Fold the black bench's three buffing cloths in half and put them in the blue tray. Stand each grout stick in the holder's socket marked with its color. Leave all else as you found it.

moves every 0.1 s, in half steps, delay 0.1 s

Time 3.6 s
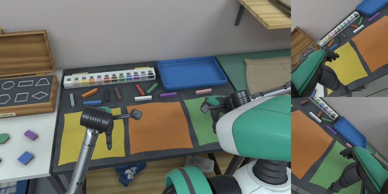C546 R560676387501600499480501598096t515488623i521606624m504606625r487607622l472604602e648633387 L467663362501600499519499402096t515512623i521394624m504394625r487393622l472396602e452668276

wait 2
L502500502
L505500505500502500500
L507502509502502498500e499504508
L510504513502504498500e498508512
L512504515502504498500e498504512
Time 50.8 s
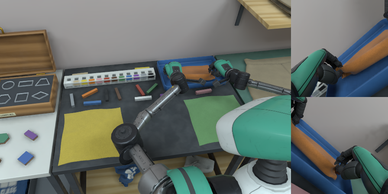C546 R584691473491585553474447581000t517548621i525558625m505556624r488552622l473555609e668658381 L534692470491585552502552415000t513455621i521444626m504446625r487453622l472451610e483671358

L500502498
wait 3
Rt502525485m500492497 L500498498i499523490
R500496498t501515491i496488495m500497498r500504500l499504500 L500496498t505483492i499515494m501505497r500495501l499495500
R500494498t499494500i497500499m500506500r500508500l499510501 L500494498t503504500i500499498m500494499r500490500l498485501
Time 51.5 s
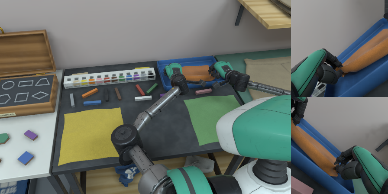C546 R584693473491585552474447581000t517548621i524558625m504556624r488553622l473555609e668658381 L535693469491585552502552415000t513455621i521444626m504446625r487452622l472451610e483671358

R501494496t498478503i498510500m500512501r500513500l501511500 L501492496t502519503i500486500m500488500r499481500l500478500
R501494496t499476504i498511501m500513502r500509499l500509500 L501492496t502522503i500486499m500486499r500485500l501485500
R501492496t499488503i499503501m499501501r500503500l501502499 L500492498t501510503i500496500m500498500r500496500l502500499
R502492498t500494500i499502500m500502500r500505500l500505500 L500492498t500504501i500499500m500498500r501497500l501500499
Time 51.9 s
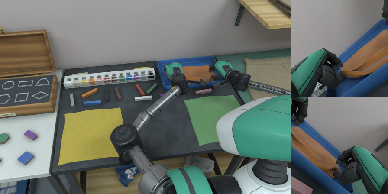C546 R584691472491585552474447581025t515527624i521568625m504568625r488565621l472567609e669658381 L535692468491585552502552415025t515473624i521432625m504433625r487434622l472430610e483671358

R500492498t500495500i500505500m500505500r500508500l500508500 L499490496t500505500i500495500m500495500r500493500l501494499
R499490496498500500500 L501490496l500491500e496488501
R501488496r500504500 L501490496498500498500r500495500
R503486496 L501488496
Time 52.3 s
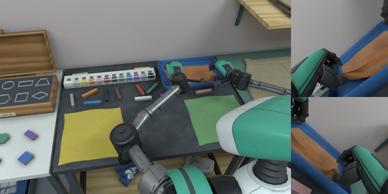C546 R584689471491585552474448581035t515522625i521572626m504572625r488572621l472574609e669657381 L535690468492585551502552414035t515478624i521428625m504428625r487428622l472425609e482669358

R501488496498500500500t500499500i500501500m500501500r500501500l500501500 L501488494498500500500t500502500i500498500m500498500r500497500l500498500
R501484494496500501500t500493500i500506500m500506500r500507500l500507500 L501484492496500501500t500508500i500493500m500492500r500492500l500493500
R501482490496500499500t500488500i500512500m500512500r500512500l500512500 L502480488t500512500i500489500m500488500r500488500l501491500
R502478486496500499500 L504478485496500499500
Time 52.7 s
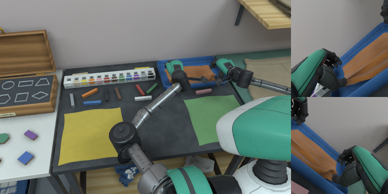C546 R585686470491586550474450582048t515516625i521578626m504579626r488579621l472582610e670655380 L535686466492586550502550413050t515485624i521421625m504420625r487420622l472419610e482668358

R502476486494500499500 L502478484494500499500l500496500
R502476488494500499500 L502476484494500499500l500497500
R502476486494500499500 L504474481494500499500
R502476486494500499500 L504474481494500499500
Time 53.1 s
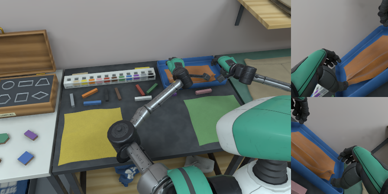C546 R585682467492588546473453584059t515510625i521584626m504584625r488584621l472587609e671653380 L536682463492588546503547412060t515490624i521416625m504416625r487415622l473414609e481666358

R502476486494500499500e502480498 L504476481494500499500
R502478488494500499500 L502480484494500499500
R502480488494500499500 L502480486494500501500
R503482490 L502482488494500501500
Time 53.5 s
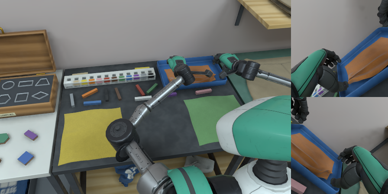C546 R586677464493590542473457586059t515510625i521584626m504584625r488584621l472587609e671650379 L536678459493590542503543410060t515491624i521416625m504416625r487415622l473413609e480663358

R503484492498500500500 L505484489496500499500
R501492496498500500500
R500496498
hold
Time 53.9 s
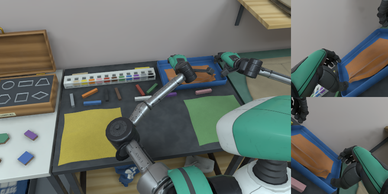C546 R586675463493591541473459587059t515510625i521584626m504584625r488584621l472587609e672648379 L537675457494591540503540409060t515491624i521416625m504416625r487415622l473413609e480662358

hold
R498504502496498499500t500504500i500498500m500497500r500497500l500497500 L498504500496502501500t500496500i500503500m500503500r500503500l500502500
R499510508492496499500t500509500i500492500m500491500r500492500l500492500 L498508502492502499500t500494500i500505500m500505500r500505500l500504500
R500514512490494497500t500512500i500489500m500488500r500488500l500489500 L499512506490504497500i500505500l500504500
R500516512487494496500t500501500i500500499m500499500r500495500l500495500 L499514508488504498500t500495500i500505500m500504500r500505500l500504500
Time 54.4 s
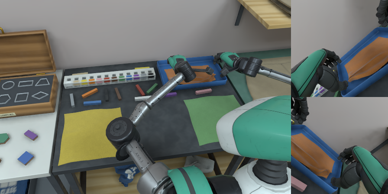C546 R586676464493593537471463588048t515516625i521579626m504579626r488579621l472581609e670648380 L537677458495593536502537407052t515487624i521420625m504419625r487419622l473417609e481662359

R500518514487492496500t501510498i500495499m500497499r500495500l500495500 L497516508486504500500t500496500i500504500m500504500r500505500l500504500
R498518514486492498500t500501500i500497500m500497500r500498500l500498500 L497518508486504500500i500502500m500501500l500504500
R500518516486492498500t500503500m500495500l500498500 L497520510484506498500t501485498i500508499m500504500e511492507
R498518516485492496500t500503500m500499500r500499500 L497520510484506498500t500498500i500502500m501500500
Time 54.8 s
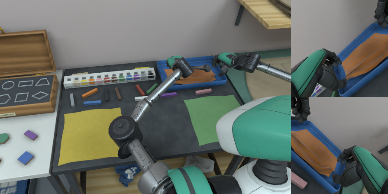C546 R586680466494596527465472589036t515523624i521574625m504574625r488573621l472575609e668648381 L536680459496596528500528404044t515482624i521424625m504423625r487424622l473421609e483661360

R500520516485492496500t501518496i500492499m500496499 L497518510486506498500t501490498i500506499m500504499
R500520514485492496500t500503500i500498500m500499500 L497520508486504498500t500507501i500496501m500500501
R500518514485492496500t500495501 L497518508486504498500m500500501
R498516512488492498500 L499516508488504498500
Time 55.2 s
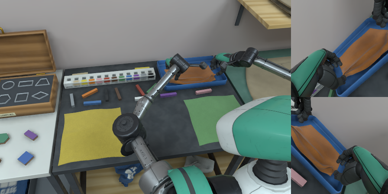C546 R585685469495599516459484590022t516532623i521569625m504570625r488572621l472574609e664649384 L536685461499599516496516401032t515474623i521429625m504425625r487424622l473422609e486660362

R498514512490494497500 L499512506490504499500i500499500
R499510508492494497500t500498500 L499510504492504499500
R499504504 L498504502
L500502500498500500500
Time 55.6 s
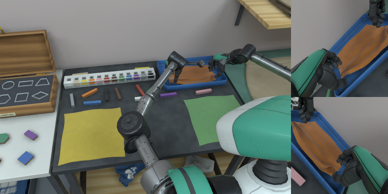C546 R585689471497600506453493588033t515523624i521571625m504571625r488572621l472574609e658650386 L535688462500600507493507401042t515482624i521425626m504424626r487424622l473422609e490660364

hold
hold
hold
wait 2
L498496500
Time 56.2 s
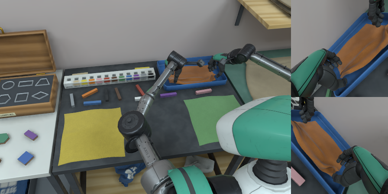C546 R585689471497600506453493588033t515523624i521571625m504571625r488572621l472574609e658650386 L536689462500600507493507400042t515482624i521425626m504424626r487424622l473422609e490660364

hold
L500498498
hold
hold
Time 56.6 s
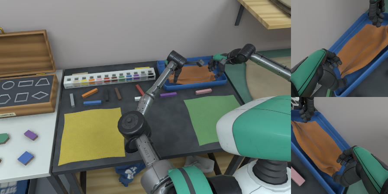C546 R585689471497600506453493588033t515523624i521571625m504571625r488572621l472574609e658650386 L535688462500600507493507400042t515482624i521425626m504424626r487424622l473422609e490660364

R500502500 L500504500
R500506500 L500510500
R500510498 L500516500
R500510498 L498518500
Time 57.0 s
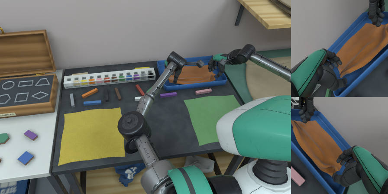C546 R585690471497600506453493588033t515523624i521571625m504571625r488572621l472574609e658650386 L535690462500600507493507400042t515482624i521425626m504424626r487424622l473422609e490661364

R500510498 L498516500
R500510498e502496500 L500516500
R500508498 L500514500
R500506498 L500512500
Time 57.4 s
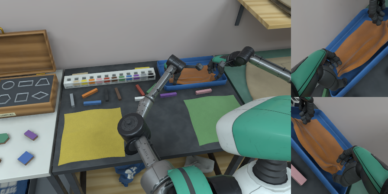C546 R585692471497600506453493588033t515523624i521571625m504571625r488572621l472574609e659650386 L535694462500600507493507400042t515482624i521425626m504424626r487424622l473422609e489663363

hold
hold
Lt500501500
Rt500503500i500497500m500497500r500498500l500497500 L500502500t500497500i500504500m500503500r500504500l500501500
Rt500505500i500495500m500495500r500496500l500495500 Lt500495500i500506500m500505500r500506500l500503500
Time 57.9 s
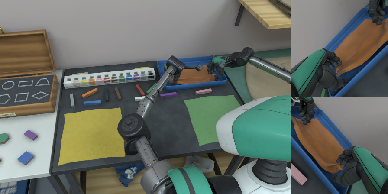C546 R585693471497600506453493588033t515523624i521571625m504571625r488572621l472574609e659650386 L535695463500600506493506400041t515480624i521425626m504425626r487424622l473422609e489663363

Ri500495500m500495500r500496500 Li500506500m500505500r500506500l500503500
R500498500t500504500i500495500m500495500r500496500l501495500 Lt500496500i500506500m500506500r500506500l500504500
Rt500504500i500495500m500495500r500496500l501494500 Lt500496500i500506500m500505500r500506500l500504500
Rt500504500i500495500m500495500r500496500l500494500 Lt500496500i500506500m500506500r500506500l500504500
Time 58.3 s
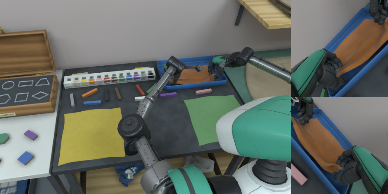C546 R585693471497600506453493588020t515529624i521564626m504564625r488566621l473567609e659650386 L535695463500600506493506400026t515474624i521434626m504432626r487433622l473427609e489664363

Rt500504500i500495500m500495500r500496500l500495500 Lt500496500i500506500m500506500r500506500l500504500
Rt500504500i500494500m500495500r500496500l500494500 Lt500496500i500506500m500506500r500506500l500505500
Rt500504500i500494500m500495500r500496500l500494500 Lt500496500i500506500m500506500r500506500l500505500
Rt500504500i500494500m500495500r500496500l500494500 Lt500496500i500507500m500506500r500506499l500505500
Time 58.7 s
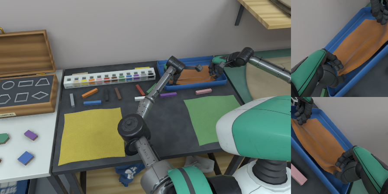C546 R585693471497600506453493588010t516533624i521558626m504558625r488562621l472560610e659650386 L535695463500600507493507400016t515470624i521440626m504439626r487440622l473432610e489664363

Rt499504500i500494500m500495500r500496500l500494500 Lt500495500i500507500m500506500r500506499l500506500
Rt499504500i500494499m500495500r500496500l500494500 Lt500495500i500507499m500506499r500506500l500506500
Rt500505500i500493499m500494500r500495500l500494500 Lt500495500i500507499m500506500r500505500l500506500
Rt500506500m500494500r500495500l500495500 Lt500495500i500506499m500505500r500505500l500506500
